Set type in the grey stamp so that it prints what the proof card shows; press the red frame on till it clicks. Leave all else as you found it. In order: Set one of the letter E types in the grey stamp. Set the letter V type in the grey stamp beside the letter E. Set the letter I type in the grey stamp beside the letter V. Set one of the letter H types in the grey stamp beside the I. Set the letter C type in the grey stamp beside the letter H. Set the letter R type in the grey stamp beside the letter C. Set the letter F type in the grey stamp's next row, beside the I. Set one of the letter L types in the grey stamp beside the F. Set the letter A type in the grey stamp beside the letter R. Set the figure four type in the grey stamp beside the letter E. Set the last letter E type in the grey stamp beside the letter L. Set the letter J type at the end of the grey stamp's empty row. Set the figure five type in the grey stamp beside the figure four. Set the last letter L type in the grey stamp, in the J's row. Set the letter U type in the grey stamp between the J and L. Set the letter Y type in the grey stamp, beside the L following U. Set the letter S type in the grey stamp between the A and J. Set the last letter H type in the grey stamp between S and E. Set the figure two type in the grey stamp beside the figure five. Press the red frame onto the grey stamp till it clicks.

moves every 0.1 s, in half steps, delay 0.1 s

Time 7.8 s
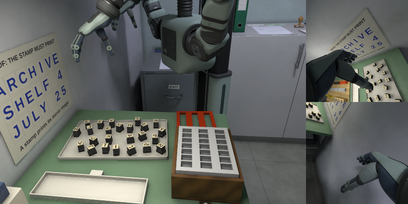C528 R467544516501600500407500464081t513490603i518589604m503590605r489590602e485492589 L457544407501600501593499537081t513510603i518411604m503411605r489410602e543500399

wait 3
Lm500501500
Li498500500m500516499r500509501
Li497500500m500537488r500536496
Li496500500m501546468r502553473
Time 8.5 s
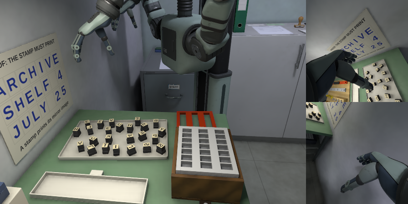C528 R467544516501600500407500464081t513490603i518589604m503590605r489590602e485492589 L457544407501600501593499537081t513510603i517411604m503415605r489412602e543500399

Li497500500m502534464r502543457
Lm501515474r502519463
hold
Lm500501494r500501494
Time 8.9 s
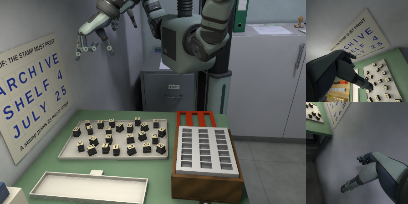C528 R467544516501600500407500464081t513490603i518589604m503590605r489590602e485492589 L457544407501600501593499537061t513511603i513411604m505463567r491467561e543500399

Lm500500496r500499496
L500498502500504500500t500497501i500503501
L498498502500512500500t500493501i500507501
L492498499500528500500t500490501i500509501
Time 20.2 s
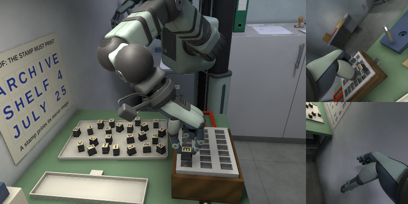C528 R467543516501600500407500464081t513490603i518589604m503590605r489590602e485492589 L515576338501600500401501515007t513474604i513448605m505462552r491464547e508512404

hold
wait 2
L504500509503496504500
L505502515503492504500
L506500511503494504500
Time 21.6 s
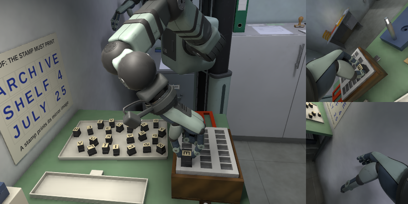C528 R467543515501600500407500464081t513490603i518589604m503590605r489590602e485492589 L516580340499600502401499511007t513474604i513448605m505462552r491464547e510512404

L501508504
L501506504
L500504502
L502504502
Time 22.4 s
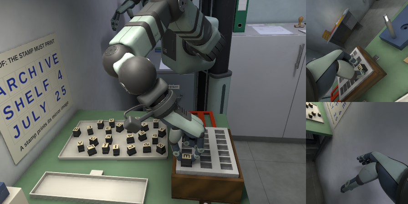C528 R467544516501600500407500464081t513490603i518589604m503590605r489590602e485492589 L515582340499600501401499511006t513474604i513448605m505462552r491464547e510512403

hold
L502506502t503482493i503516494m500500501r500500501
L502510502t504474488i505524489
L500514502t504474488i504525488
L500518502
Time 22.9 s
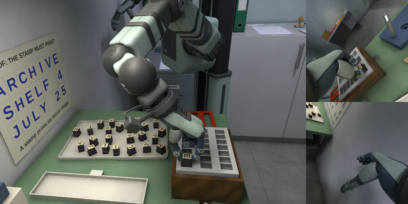C528 R467544516501600500407500464081t513490603i518589604m503590605r489590602e485492589 L516583340499600501401499511005t513473604i513448605m505462553r491464548e510512403

L500522502r500500499
L500526502m500500499
L502526500t503475490i505527488
L502524498
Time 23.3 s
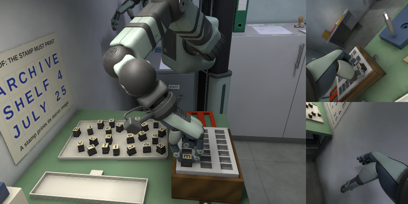C528 R468544516501600499407500464081t513490603i518589604m503590605r489590602e485492589 L515584340499600500401499511005t514472603i513448605m505462553r491464547e510513403

hold
hold
hold
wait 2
L502510502502500500500t501487496i502514495
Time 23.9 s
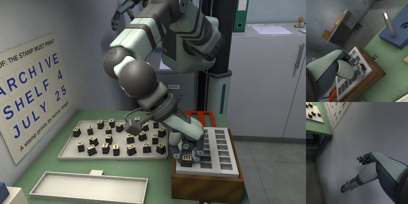C528 R467544516501600499407500464081t513490603i518589604m503590605r489590602e485492589 L516584340499600500401499511005t513473604i513448605m505462552r491464547e510513402

L503504504500500500500t500500499i500501500
L502502502t500501500i500499500
L502500502
Lt501500500i500499500
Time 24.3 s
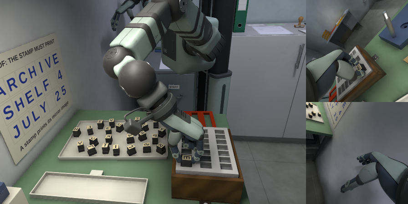C528 R467544516501600500407501464081t513490603i518589604m503590605r489590602e485492589 L515584340499600500401499511008t513475604i513447605m505462552r491464547e511512403

L502498502500500502500t501500500i500499500
L502490502502500510500t500504500i500495500
L502480502501500516500t500509500i500491500m500501505r500501504
L494472503t499508501i500493500m500501507
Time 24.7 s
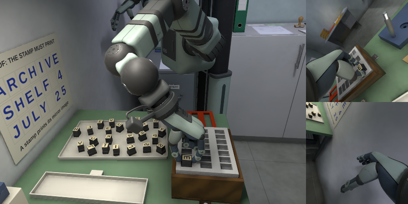C528 R467544515501600500407501464081t513490603i518589604m503590605r489590602e485492589 L515583340495600501401494511012t513477604i513443605m505462552r491464547e512511403

L482470503501500504500t500504500i500497500m500501507r500501504
L474478503t500501500m500500505r500501505
L474488503m500500503
L486500503r500500503
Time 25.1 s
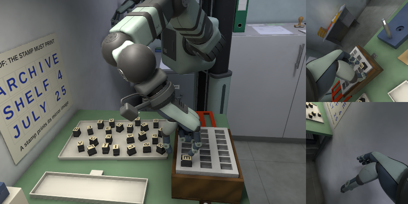C528 R467543516501600500407500464081t513490603i518589604m503590605r489590602e485492589 L511578340491600501401491511020t513483604i513438605m505464561r491466553e512509404

L498510502m500500501
L503516504r500500501
L502516502
L500518502
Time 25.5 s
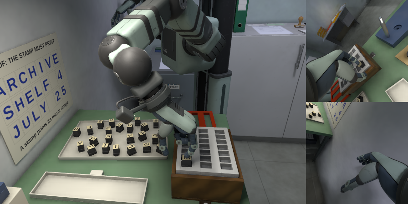C528 R468543516501600500407500464081t513490603i518589604m503590605r489590602e485492589 L510580340491600501401491511019t513483604i513439605m505464562r491466555e511511404

L498526502
L498528502
L500526500
Li499497501
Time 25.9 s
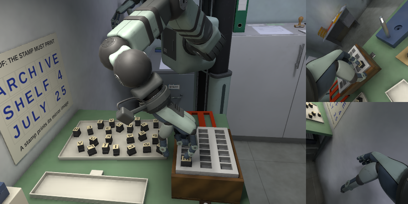C528 R468544516501600499407500464081t513490603i518589604m503590605r489590602e485492589 L511581340492600499401492511018t513483604i513441604m505464562r491466555e511511403

Li499496502
Li499495502
hold
Li499494502
L498516500i499493502
L498508502i498493502
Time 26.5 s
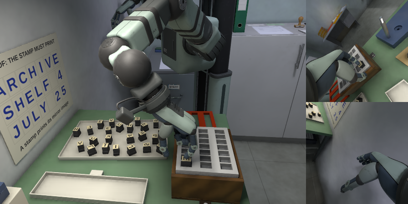C528 R467544516501600499407500464081t513490603i518589604m503590605r489590602e485492589 L510580340493600499401493511018t513483604i513441605m505464562r491466555e510511404

L500496502i498493501
L502488502
L504484501
L505484503i501502499
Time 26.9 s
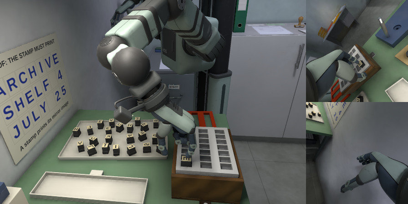C528 R467544515501600500407501464081t513490603i518589604m503590605r489590602e485492589 L510579340492600501401492511022t513483604i511434606m505464562r491466555e510511404

L503490504i501504499
hold
Li500502500
hold
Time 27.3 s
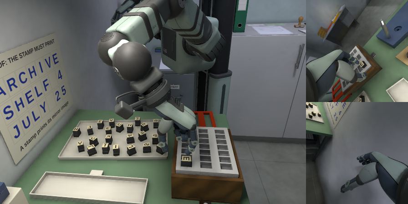C528 R467543516501600500407500464081t513490603i518589604m503590605r489590602e485492589 L510578340491600501401491511020t513483604i512437605m505464562r491466555e510510405

hold
L499498504500506500500
L493498507500516500500
L482498513498534500500
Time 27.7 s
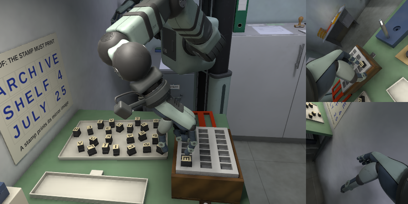C528 R467543515501600500407501464081t513490603i518589604m503590605r489590602e485492589 L510578340491600502401491514020t513483604i512438606m505464562r491466555e510510405

L475498517498548498500
L469496520498560498500
L464498523500568498500
L462498523500572498500
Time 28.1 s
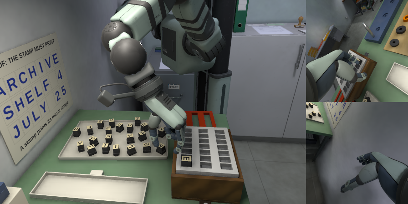C528 R467543516501600500407501464081t513490603i518589604m503590605r489590602e485492589 L504577344493600504414492550020t513483604i512438606m505464562r491466555e516502409

L462498523498572498500
L462498523498572500500
L464498523498572500500
L464498523498572500500
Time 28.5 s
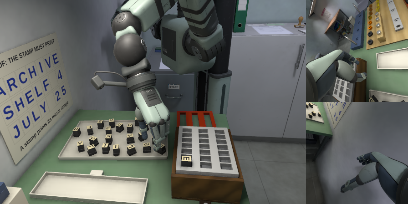C528 R467543516501600500407501464081t513490603i518589604m503590605r489590602e485492589 L495578348497600506452493587020t513483604i512438606m505464562r491466555e523494414

L464498523498572500500
L464498523498572500500
L464498523498572500500
L464498523498572500500
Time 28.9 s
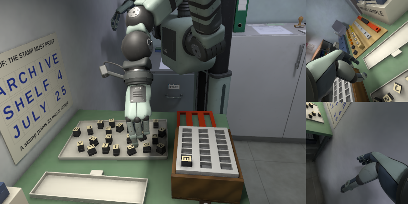C528 R467543516501600500407501464081t513490603i518589604m503590605r489590602e485492589 L487577353500600506504494600020t513483604i512438606m505464562r491466555e531490416

L464498523498572500500
L464500523498572500500
L464500523498572500500
L464498523498572500500
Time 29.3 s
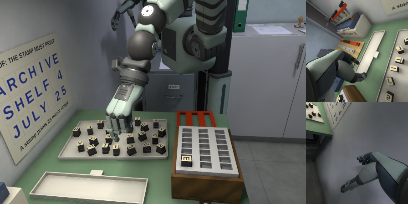C528 R467543516501600500407500464081t513490603i518589604m503590605r489590602e485492589 L478578358502600504555495584020t513483604i512438606m505464562r491466555e539489413

L464498523498572500500
L464498525498574500500
L464500525498574500500
L464498523498572502500
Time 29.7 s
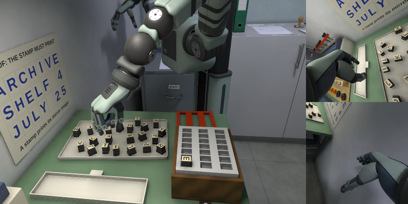C528 R467543516501600500407500464081t513490603i518589604m503590605r489590602e485492589 L471577362503600502587496549020t513483604i512438606m505464562r491466555e542492408

L462498523500572502500
L462500525500574500500
L464500525498574500500
L464498525500572502500
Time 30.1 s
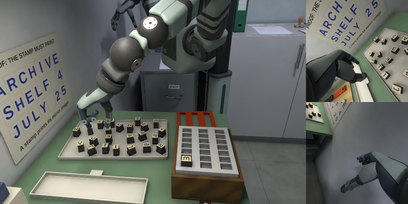C528 R467543515501600500407500464081t513490603i518589604m503590605r489590602e485492589 L462578367503600500599497490020t513483604i512438606m505464562r491466555e539498402

L464500525500572502500
L464506525500572500500
L462514525500572500500
L462532525502572500500
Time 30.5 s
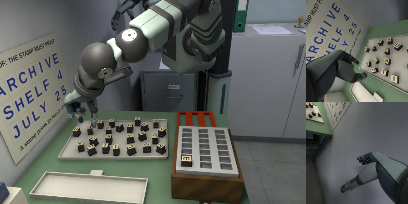C528 R468543515501600500407500464081t513490603i518589604m503590605r489590602e485492589 L453578372501600499580498441020t513483604i512438606m505464562r491466555e528507397

L464548523502570500500
L469558520500560502500
L477558516500548502500
L486544513500530500500
